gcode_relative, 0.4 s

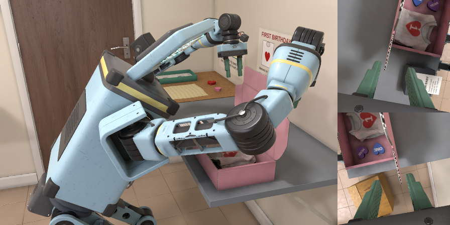R 537 -274 306, 0 28 -96, 100 0 0, 40. L 537 106 305, 0 -29 -96, -100 0 0, 40. Base. Camera -28 -1101 672, 21 90 -37, 97 -24 -4

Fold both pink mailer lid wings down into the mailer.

T1 G91 G1 X6.2 Y2.4 Z0.6 A0.1 B0.3 C0.0 S40.3
T2 G91 G1 X7.1 Y-1.3 Z0.3 A0.4 B0.0 C-0.2 S40.2
